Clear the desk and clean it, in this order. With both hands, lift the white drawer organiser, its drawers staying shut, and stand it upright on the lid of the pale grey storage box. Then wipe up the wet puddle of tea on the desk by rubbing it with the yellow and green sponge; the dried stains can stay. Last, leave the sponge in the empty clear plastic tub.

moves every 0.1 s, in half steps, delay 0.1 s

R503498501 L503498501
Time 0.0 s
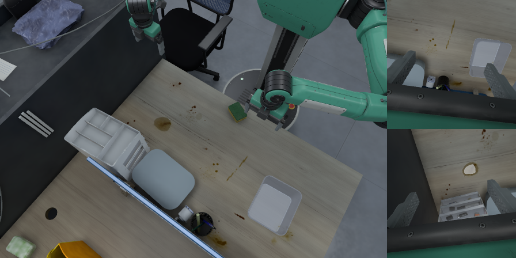C566 R452718433500600500581500442110e455676526 L554719351500600500581500441110e645685343

Re501486494
Re503470498
Re506460501
Re507456496
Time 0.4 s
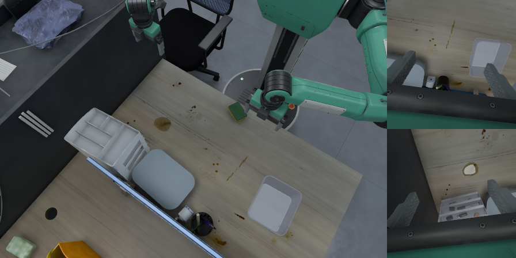C566 R452718433500600499581500442110e455673526 L554719351500600500581500441110e645685343

Re508452494
Re510450493
Re512450492
Re513450491
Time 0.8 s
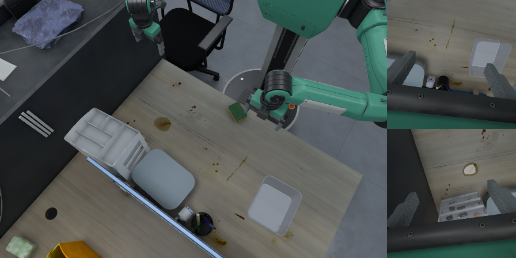C566 R452718433500600500581500442110e457664527 L554719351500600500581500441110e645685343

Re515448490
Re517444486
Re519444485
Re516454485
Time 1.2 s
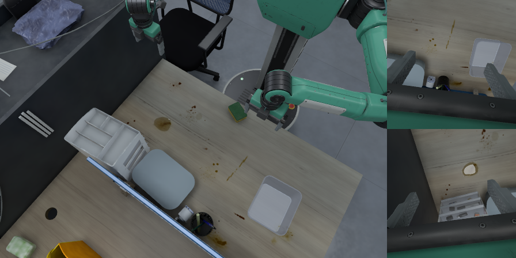C566 R452718433500600500581500442110e460653526 L554719351500600500581500441110e645685343

R502496503
hold
hold
R503498501
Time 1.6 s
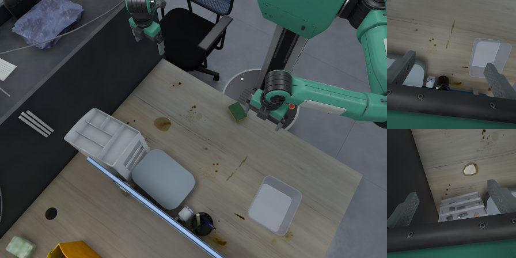C566 R452718433500600499581500442110e462647525 L554719351500600500581500441110e645685343

hold
R501500497498504501500 L501500502499496503500
R496502493497514502500e493516493 L492504503498490504500
R488508486495526503492e486532490 L482508505496482508494
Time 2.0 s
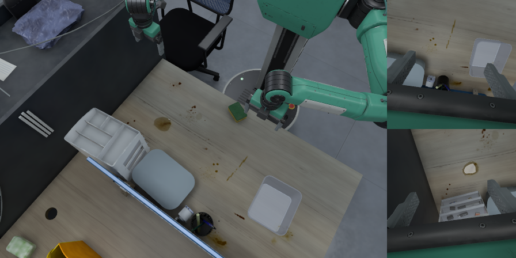C566 R451718432499600498579500438110e462648525 L553719351498600500583501444110e644685343

R482514481494536502500e484540487 L471510507495476511500
R477516472491546504484e483544485 L461512507494468513494
R470520465488556503500e485540481 L452516508492458517500
R467522462485562503493 L448518508493454522494
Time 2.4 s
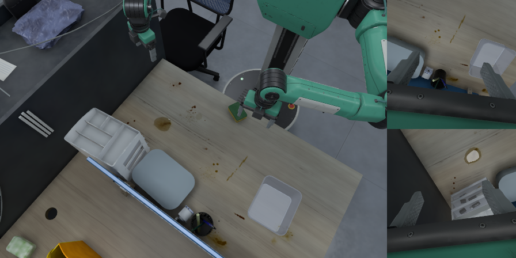C566 R446722427496600493554496416094e458657523 L544722352490599494593507465098e641687343

R467522462484564501500 L449520510494454523500
R467520462483566499492 L448520508497454524494
R466520460483566499500e492524474 L448520508498454526500
R466522460480564499492 L446518509499454527493
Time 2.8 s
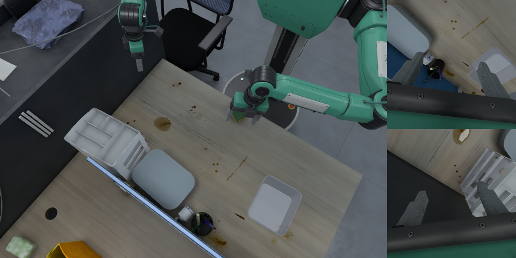C566 R439726419492599485516487402079e458659520 L534726353479597486598520493086e637690344

R465524461479564497500 L446518509502454528500
R465520461479564494493 L447518511502456528494
R467520462478564493500 L449518510503456529500
R469520461477562491492 L448518508505458530494
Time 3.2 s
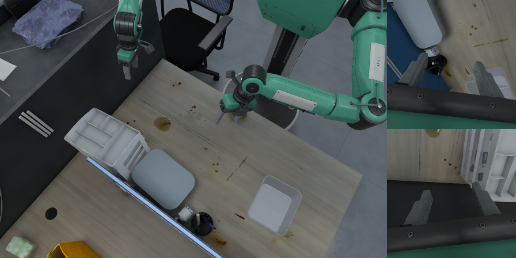C566 R430732410486596475464472411064e456664514 L521731356465591477587541528073e630697346

R466520460477562491500 L448518508507458532500
R465520461476562489492e500508464 L446516509507460532494
R467522462475562488500 L447516511509460532500
R467520462474560486497 L449516510510462534494
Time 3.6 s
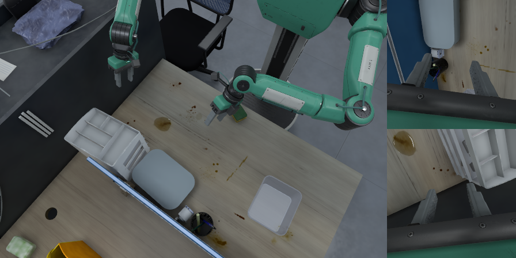C566 R423736402481593468431464437048e456665509 L510734357455584470567554551061e625703348

R467520462473560484500 L449518510512462536500
R467520462473560484500 L448516508513462534494
R466520460472558483500 L449516510514464536500
R466520460471556481500 L449516510514466536496
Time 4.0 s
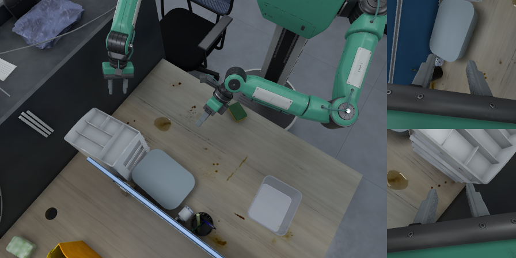C566 R414742393476588458407468486045e456670502 L497739359443573463531561573049e617714354

R466520463470558479500 L449516510515466538500
R467518462471556478500e506520455 L447514511515468538500
R467518462470554477500 L450516511518470538500
R467518462471550478500 L455514508517474537500
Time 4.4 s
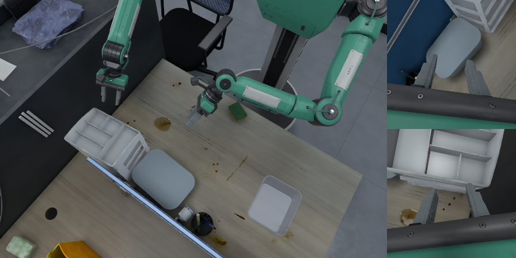C566 R407746385472583452405483525045e456674496 L487742361435563457500556583045e612723359

R467520462476540482500 L461512507517478532500e477530530
R471518464483526489500 L469508508512484526500e478504514
R477518472492512496500 L478504507508488519500e483478499
R485510481 L488502503506492513500e488472493
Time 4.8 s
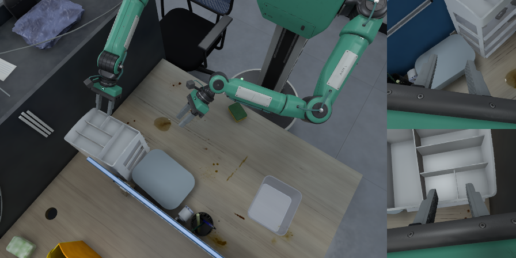C566 R399752377469579447414500550045e458681486 L478746362429553453475544586045e607728365

Le494482494
hold
R504496502
hold
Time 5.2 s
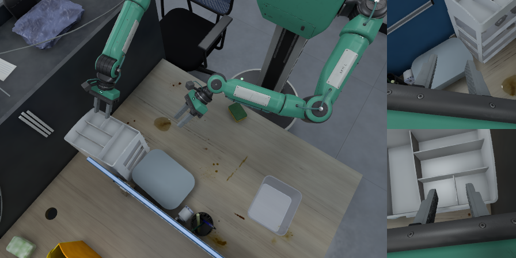C566 R398752375469579447414500550045e459683484 L477745362429552453473542587045e606725364

hold
hold
R506496501
R508492502 L506496501
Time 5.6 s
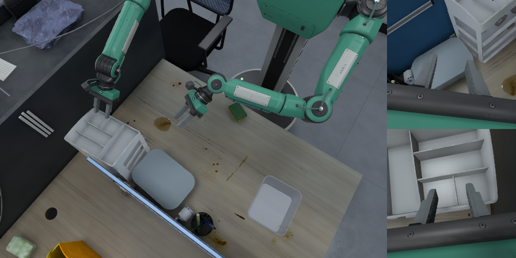C566 R398752375469579447413500550045e459683484 L477746362429552453473542587045e606725364

hold
L506496501
hold
hold
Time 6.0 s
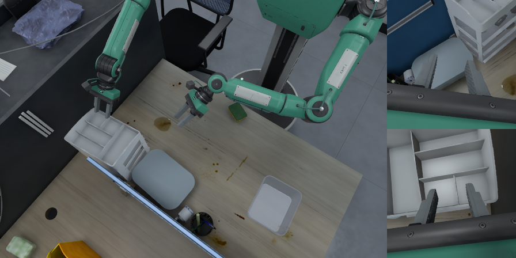C566 R398752375469579447413500550045e459682484 L477745362429552453473542587045e607725364

R502508499
R498522494
R493540490
R490552488
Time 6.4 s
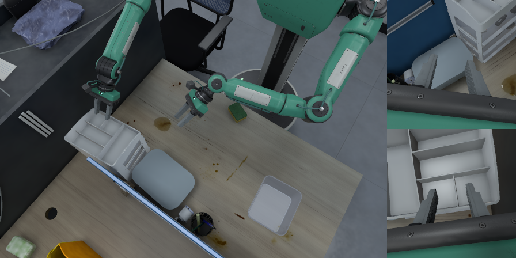C566 R398755374469579447413500550045e459684483 L477745362429552453473542587045e607725364

R490554488
R493546486
R495538489
R498530489
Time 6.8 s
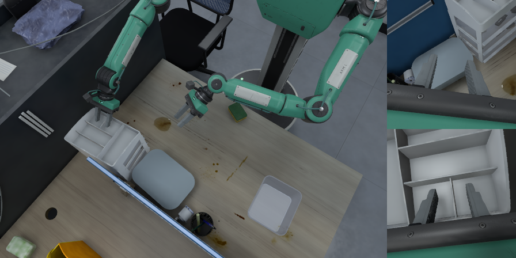C566 R395767371469579447413500550045e462694475 L477745362429552453473542587045e607725364

R499522491
R501514494
R503506501
hold
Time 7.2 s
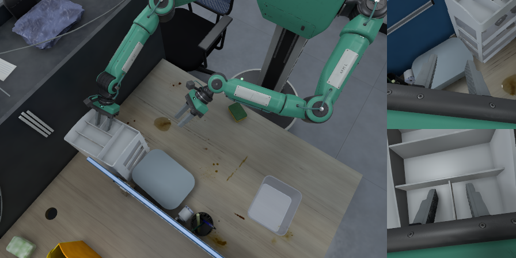C566 R393771369469579447413500550045e466701470 L478745362429552453473542587045e607725364

R506502501500500500500
R506502501500500500460
R506502501500500500460
R506502501500500500460
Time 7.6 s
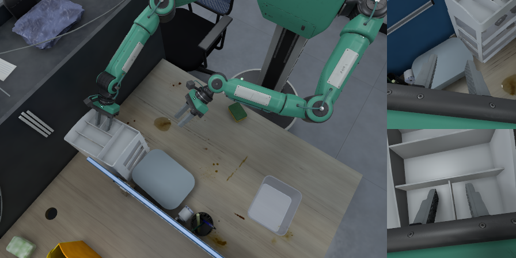C566 R393771369469578446414500550023e466701469 L477745362429552453473542587045e606725364

R507502500500500500477
hold
hold
hold
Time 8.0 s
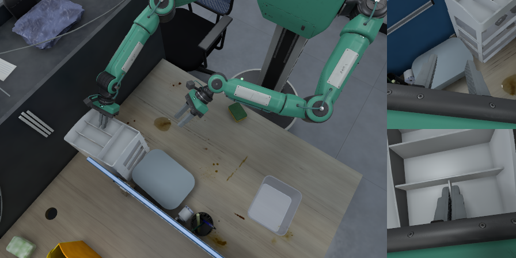C566 R393771369469578446413500550003e466701470 L477745362429552453473542587045e606725364

hold
R501498509500502500500 L497502502502498503500e493490500
R498494518500506500500 L488504503504496507500e484476498
R499494532500510500500 L479506504505494511500e479464497
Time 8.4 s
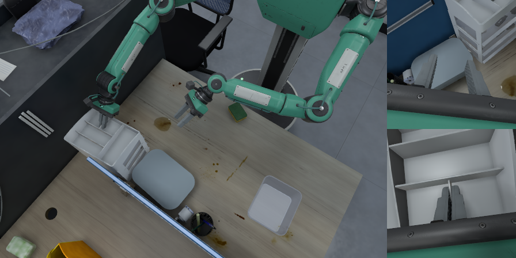C566 R393771370469578446414500551003e466701470 L477746362429551452471541587045e606725364

R507494543500512500500 L474506508507492514500e474454498
R525494546500512500500 L472508509510490515500e465444502
R543494543500512500500 L472508509511492517500e464444504
R556494537502512499500e485454536 L473508506511492517500e465446509
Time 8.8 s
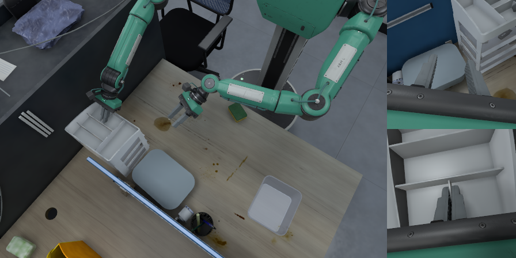C566 R395771378464578449419500559003e461694479 L470748364427547451462532587045e601715363

R558496533501514497500e488474537 L474508505511492517500e459448515
R550496532501518497500e489492534 L474508505510492515500e458450520
R539496534499520498500e489504534 L473510506510492515500e451452528
R533494531499520498500e492510527 L471510507512492514500e450456533
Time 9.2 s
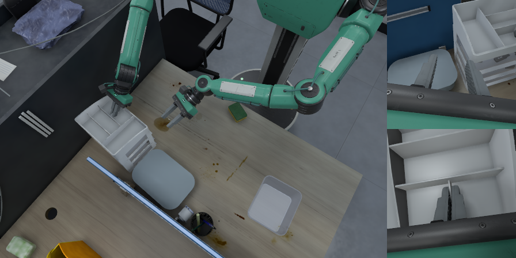C566 R405771386457578455428500570003e457685489 L463751365424541450453519586045e591701367

R534494530499520498500e498504518 L471510507513492516500e457462536
R542496527501520497500e496498512 L473508506511492517500e453470541
R550496525501518497500 L476508507510494515500e454476543
R550494522500514500500 L478506507509494513500e460486541
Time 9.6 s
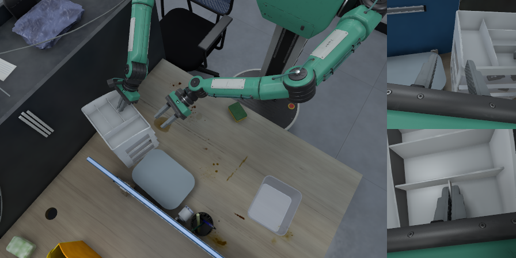C566 R413771391450578462440500580003e456685494 L456753366422536449447507585045e582694374

R544494519500510500500 L482504505508496512500e468494535
R535494513500506500500 L484504505504498507500e474508529
R526494507499504498500 L486504504502498503500e479516526
R517496503 L495504503
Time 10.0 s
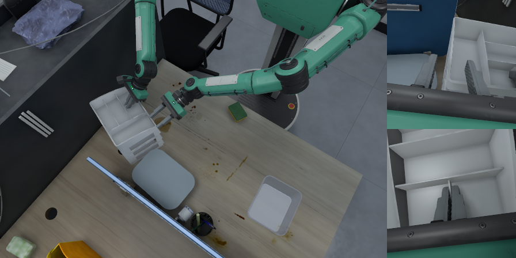C566 R419771394448578465445500583003e456684496 L452754366421534448445501584045e578692379

L501498502
hold
hold
hold
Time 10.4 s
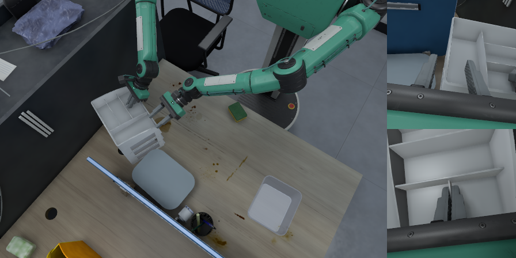C566 R420771394448578466445500584003e456684496 L451755367422534448445500583045e577694380

L495510496
R506494501500500500500 L486522490500502500500
L477538487e474542541
L472544483500502500500e469550554
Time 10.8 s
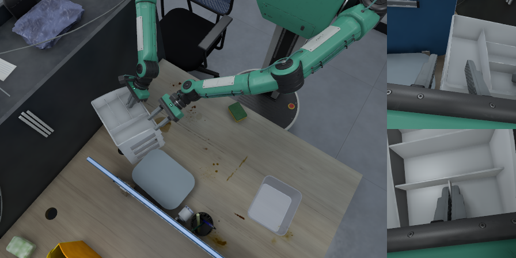C566 R420771394448578466445500584003e456684496 L449758365421534449445500584045e576697382

L473540484
L478530486
L486520490
L491512494
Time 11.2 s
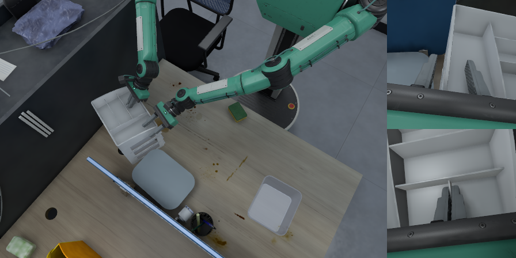C566 R420771394448578466445500584003e456684496 L442767361421534449446500584045e571706392

L499504496
hold
hold
L506494501500500500460
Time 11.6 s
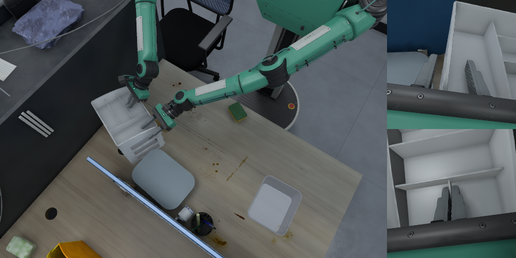C566 R420771394448578466445500584003e456684496 L441768361421534449446500584045e570710396

L506496501500500500460
L506496501500500500460
hold
L504496509
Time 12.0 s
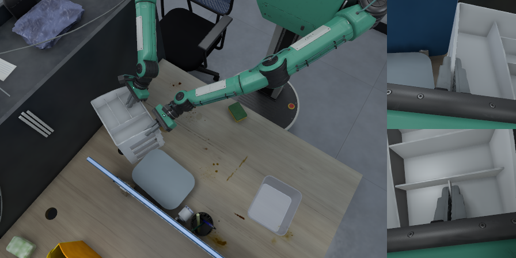C566 R420771395448578466445500584003e456684496 L441768359421534449446500584004e570710396

hold
hold
hold
R506478498 L503480505
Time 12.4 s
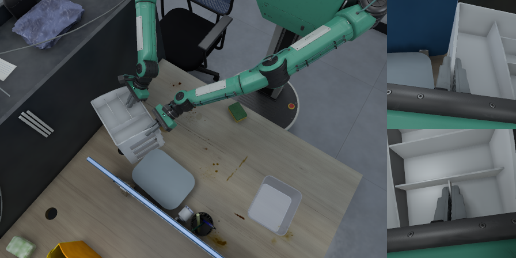C566 R420771395448578466445500584003e456684496 L441768360421534449445500584004e570710395

R504460499 L504460502
R504432499 L503434501
R506414501 L504416502499500503500
R506402498e501462512 L506408501e502440482
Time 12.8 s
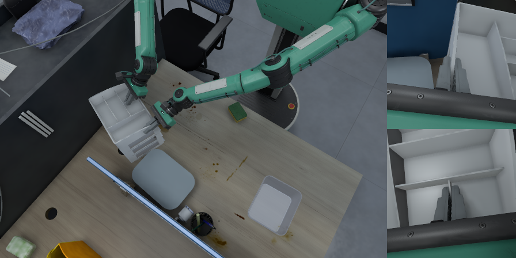C566 R420761395449579467446500584003e455679499 L441758360422536449446500584004e571700390

R506406498e503462508 L506410498e504438488
R507424493e503472501 L508428494
R509446489e503484493 L511450491
R508468490 L509472492
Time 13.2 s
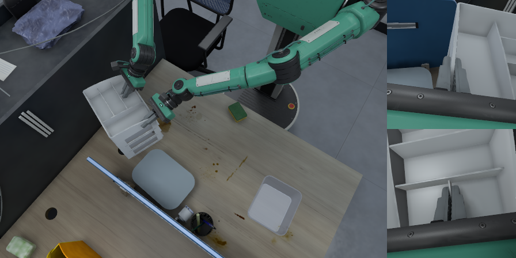C566 R421746394449579466445500584003e456672501 L442743358422535449445500584004e572688386

hold
hold
hold
hold
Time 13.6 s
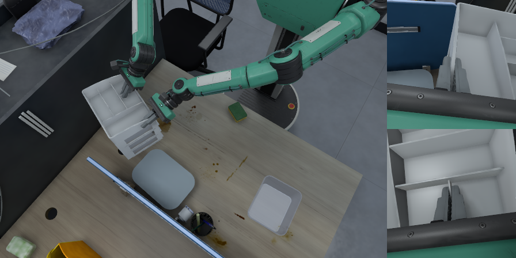C566 R421745393449579466445500584003e456672501 L442742358422535449445500584004e573688385

hold
L507494503
L507492503
hold
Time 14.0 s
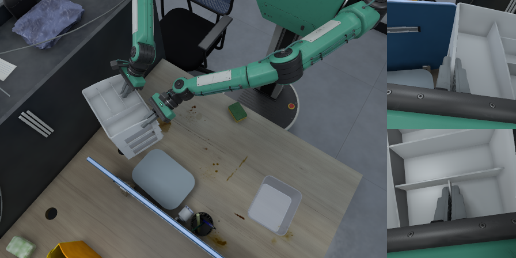C566 R421745393449579466445500584003e456672501 L442742358422535449445500584004e573687385

hold
hold
R511490491 L514492493499500503500
R519488478499498503500 L523490480499498503500
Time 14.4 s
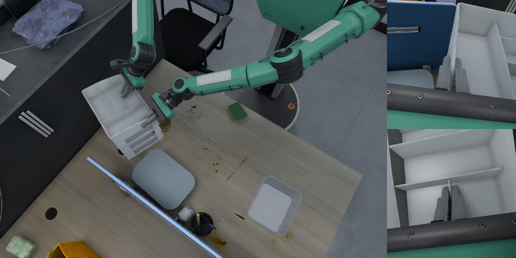C566 R421745393449579466445500583003e456672500 L443742358422535448445500583004e573687385

R528484462499496503500 L533486466499498503500
R535484451498496501500 L542486455499496503500
R542488436498492501500e514500438 L552488444498492501500
R547492426498490501500e519502427 L561492436498490501500
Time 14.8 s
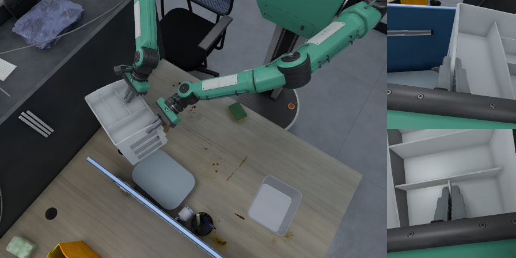C566 R427743382450579464441500581003e458671492 L450740348424535445441500581004e579684377

R550492419498488501500e522508421 L566494433499488503500
R550492419499486503500e524510424 L566494433499488503500
R548494420498486504500e527510425 L567494434499488503500
R548494420497486502500e530512425 L565496435498486501500
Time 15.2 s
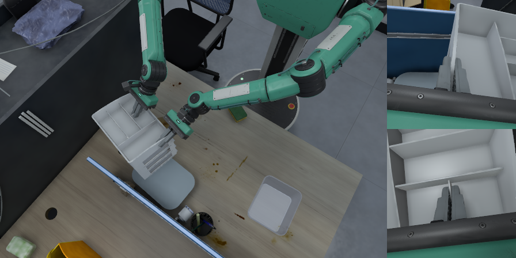C566 R436743367453579460435500576003e461672481 L462740335429535439435500576004e586682370

R548494420498486501500 L565496435498486501500
R550492419498488501500 L565494435501488502500e534494472
R551492421498488504500 L564494434499490503500e531496475
R549492422498490504500 L561494436498490501500
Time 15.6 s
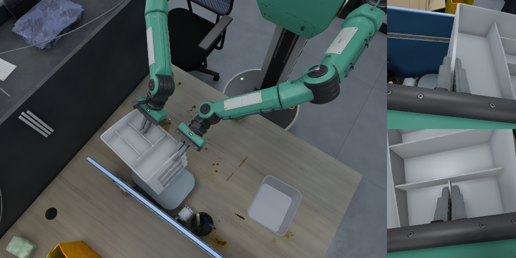C566 R447743347458579454426500568003e469674463 L476740318436535431426500568004e596679362

R545496430498492501500 L555500442500492500500
R538498441497494502500 L545500449500494500500
R526512463 L531516470
R513526484 L516530487e497528499
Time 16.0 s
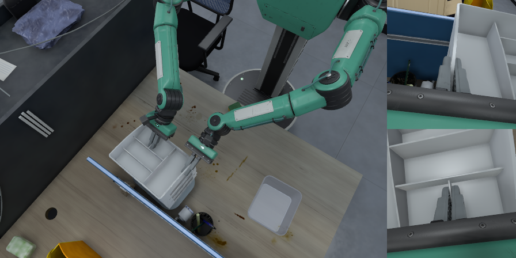C566 R454744335461579452423501564003e475678454 L485741308440535428423501564004e601680358

R503526498 L506530501
R501520502 L503522505
R502508503 L503512505
L503502505500502500500
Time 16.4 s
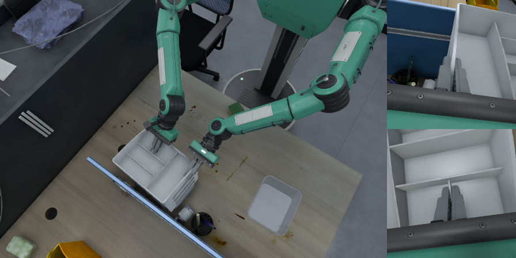C566 R455750334460578451423500564003e477681451 L486747306440534427423500563004e601684358

hold
hold
R501502502502500499537 L502502503502500499536
R501504502 L502504503
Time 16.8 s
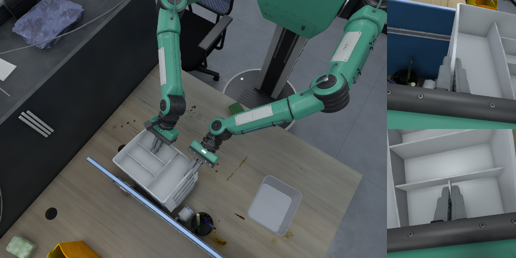C566 R455750334460578451423500564003e477681451 L486747306440534427423500563006e601685358

hold
R503500505 L502498503
R506488508 L507486507
R508472512 L513470516
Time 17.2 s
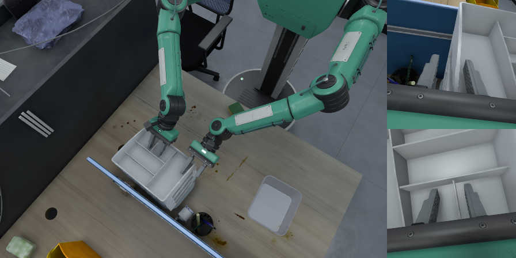C566 R455750334460578452423500564040e477681451 L486747307440535428423500564040e602684358

R513448516 L521452524e514462493
R516428521 L529442533500502500500e527450490
R512410528502500499500 L541442552501506494503e537438487
R504398536 L554452570502512489511e544432487
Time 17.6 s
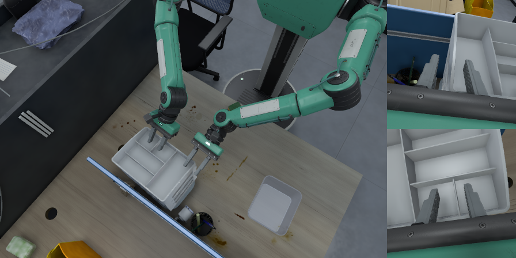C566 R457739337460578452423500564040e475676454 L491738313440535428424500564041e606677356

R490396543505500497500e487446535 L557474582505524475500e552432487
R477402549508500494500 L556498585506538462508e561452484
R470406549509500492500 L555508586507548460500e568472479
R467408551509500492500 L556512588508552461508e569480481
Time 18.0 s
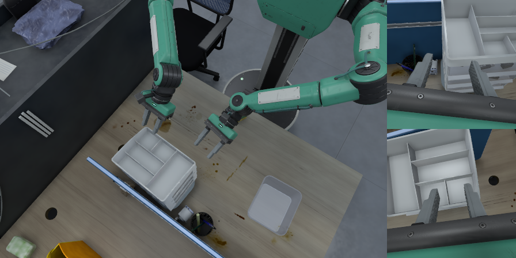C566 R453715347464582455423500564040e471662465 L503735332434552446444514582059e621662352

R467404551508500494500 L557508589507556464500e562474488
R468402553508500494500 L558506591507558467509e551462497
R469404551509502492500 L559506593507558471500e543464500
R468404553509502492500 L559506593507560474508e542476498
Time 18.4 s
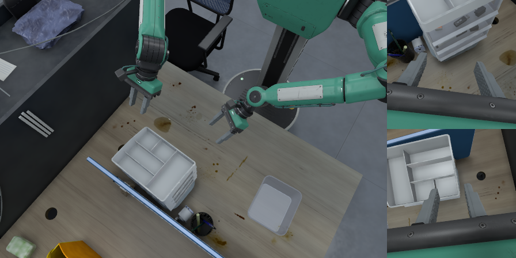C566 R446695358468586461423500564040e469654473 L515736350433570476484519597076e634655350

R468406550508500494500 L559504593509562477500e545500492
R468406550508500494500 L558504591508564480506e544516487
R467404551510500493500 L561502592509564484500
R469406551508500494500 L562502593511566488500
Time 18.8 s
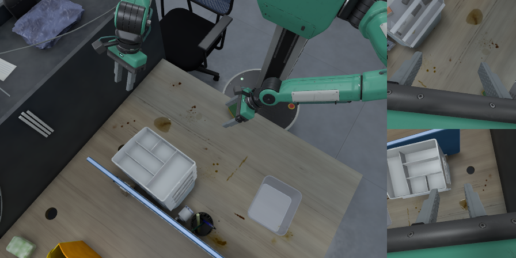C566 R439676369472590466423500564040e470647477 L527737369440580508530513594090e644656348

R475418545507500496500 L562502593514566493500
R479430538507502496500 L563500592515566497500
R484448527505502497500 L565500591516564499500
R489464519503500498500 L563500588517562501500
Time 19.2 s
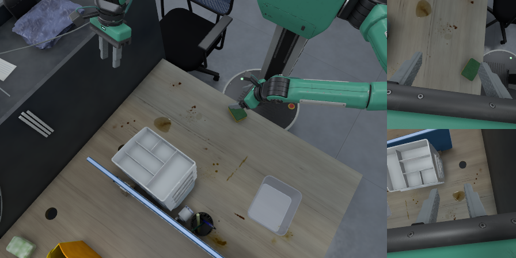C566 R434661376476592470423500564040e473642477 L540738388455580540570503571090e653670344

R494480513 L556498581517554503500e507558493
L547498567513542506500e507542496
L534498552511526505500e503530498
L527500537507514503500
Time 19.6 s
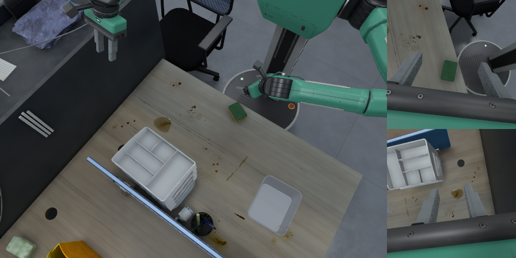C566 R433659378476593471423500564040e473641477 L549738401468574558588500548090e655678343

L515498519503506501500
hold
hold
L501500502
